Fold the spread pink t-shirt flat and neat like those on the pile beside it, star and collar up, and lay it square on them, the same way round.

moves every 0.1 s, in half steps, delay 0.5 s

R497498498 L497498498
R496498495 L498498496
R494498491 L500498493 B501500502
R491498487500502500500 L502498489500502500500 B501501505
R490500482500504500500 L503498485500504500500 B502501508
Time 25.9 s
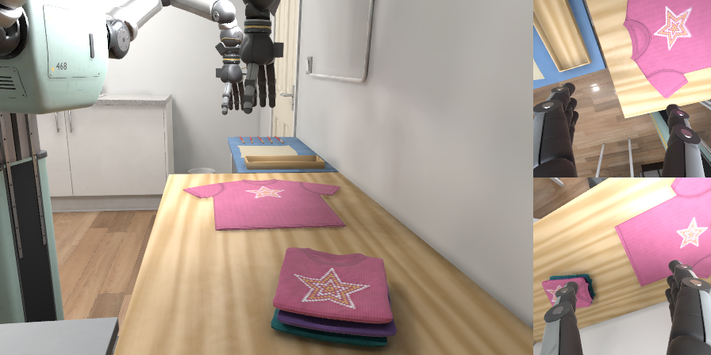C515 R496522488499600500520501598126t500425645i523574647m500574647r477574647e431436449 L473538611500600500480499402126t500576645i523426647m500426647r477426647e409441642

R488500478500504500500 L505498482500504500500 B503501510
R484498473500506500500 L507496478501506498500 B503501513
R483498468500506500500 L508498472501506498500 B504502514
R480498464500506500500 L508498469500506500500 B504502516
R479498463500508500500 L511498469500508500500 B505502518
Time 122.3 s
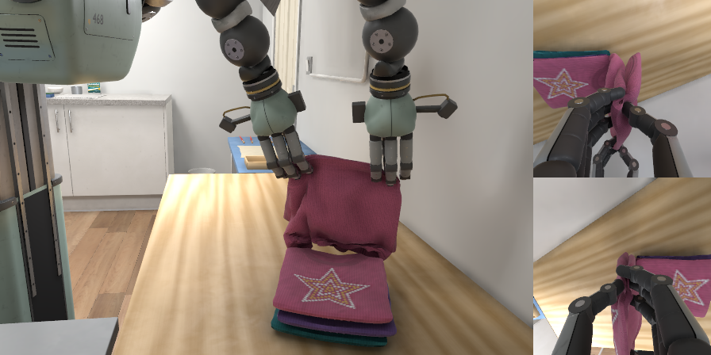C515 R555544424517594528482531407001t500495643i523501644m500514648r477506644e486451360 L516544431539589522518469593004t500507643i523495644m500485647r477492645e492431471

R503496547500492500500 L502498534500490500500 B502502478
R504496550500490500500 L502498534500492500500 B502502477
R505498548500490500500 L501498536500492500500 B502502477
R504498550500492500500 L502498537500490500500 B501502477
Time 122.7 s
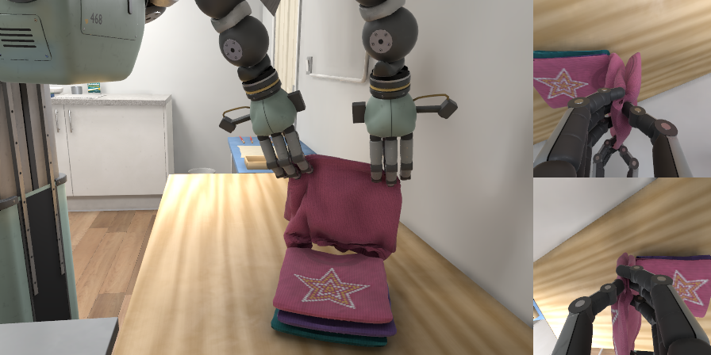C515 R556544424518594528482531406001t500495643i523501644m500514648r477506644e484451362 L516544431540589522518469593004t500507643i523495644m500485647r477492645e495431470

R504498550500492500500 L501498536500490500500 B501503476
R502498549500490500500 L501498536500490500500 B502503476
R502498549500490500500 L501498536500490500500 B502502476
R505500548499490497500 L503498535500490500500 B501502476
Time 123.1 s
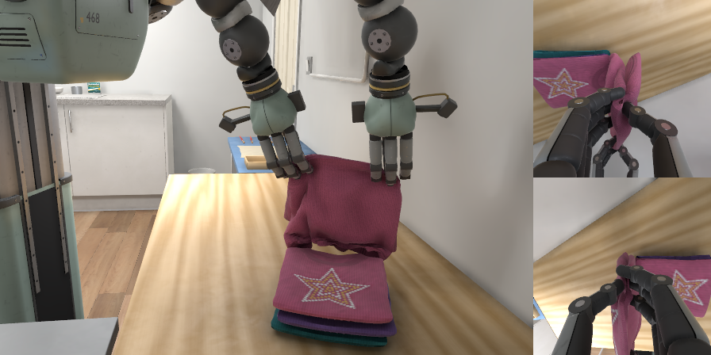C515 R555544424518594528482531407001t500495643i523501644m500514648r477506644e482451364 L516544431539589522518469593004t500507643i523495644m500485647r477492645e499430468

R505500548501490498500 L502500534500492500500 B501502476
R503496547500492500500 L502498534501492498500 B502502477
R502496544500492500500 L502498534501490498500e506496513 B502502478
R504498543500492500500 L501498532500490500500 B501502479
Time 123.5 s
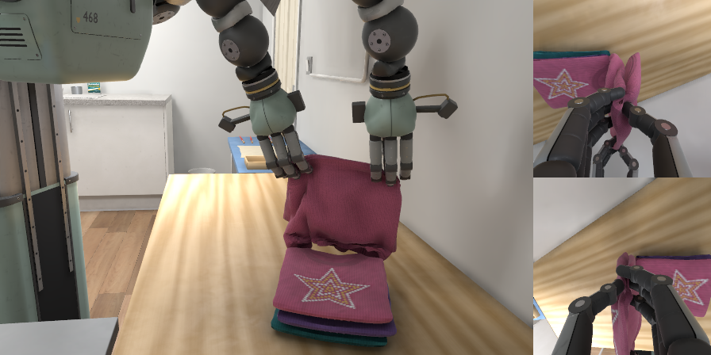C515 R555544424517594528482531407001t500495643i523501644m500514648r477506644e480452368 L516544431539589522518469594004t500507643i523495644m500485647r477492645e504429466

R503500540500492500500 L501498529500492500500 B501502480
R500498540500492500500 L501498529500494500500 B501502481
R501498536500494500500 L500498526500494500500 B501502482
R503500533500494500500 L501498524500494500500 B501501484
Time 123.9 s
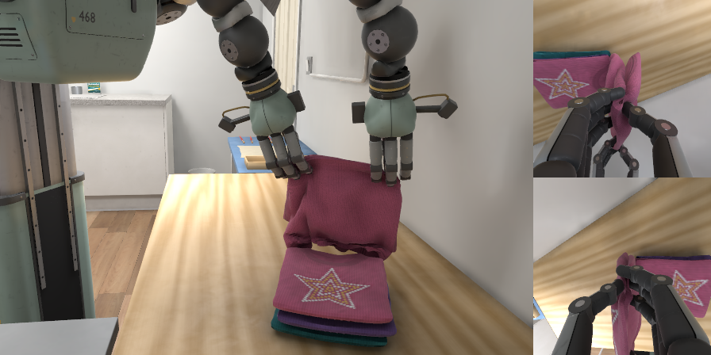C515 R555544423518594528482531407001t500495643i523501644m500514648r477506644e477452371 L516544431540589522518469593004t500507643i523495644m500485647r477492645e507428464

R502500530500494500500 L500498522500494500500 B501501485
R501498524498496499500 L500498519500494500500 B501501487
R500496522499496497500 L499498516500494500500 B501501488
R499496521501496498500 L500498514 B501501490
